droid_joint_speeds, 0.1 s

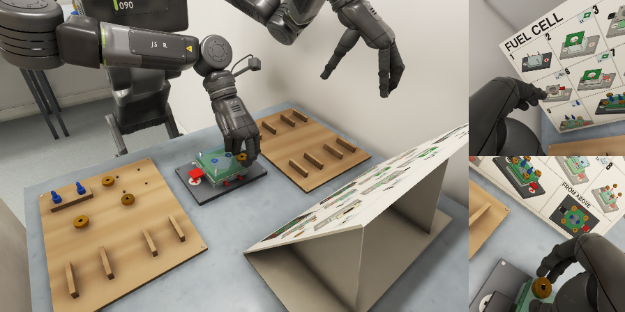R joints 81 11 -100 87 43 -74 89, 517 36 59, 0 0 -100, 100 -1 0, 27, tips 16 25 125, 24 67 126, 6 67 126, -10 42 56, -22 41 51. L joints 66 23 -36 82 24 -100 43, 619 225 235, 0 -1 -100, -94 -33 0, 96, tips 15 12 123, 21 -106 124, 4 -106 125, -13 -107 122, -28 -105 102. Torso joints 356. Base. Camera 889 -249 446, -63 45 -64, 56 83 3

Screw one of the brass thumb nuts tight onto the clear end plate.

[0.12, 0.34, -0.14, -0.04, 0.66, 1.31, -1.91, 0.71, -0.002, 0.011, 0.000, 0.000, 0.000, 0.000, 0.000, 0.000, 0.000, 0.000, -0.005, 0.011, 0.000, -0.005, 0.011, 0.00, 0.00, 0.00, 0.00, 0.00, 0.01, 0.00, 0.00, 0.000, 0.000, 0.000, 0.000, 0.000, 0.000, 0.000, 0.000, 0.000, 0.000, 0.000, 0.000, 0.000, 0.000, 0.000, 0.002, 0.000, 0.000, 0.00]
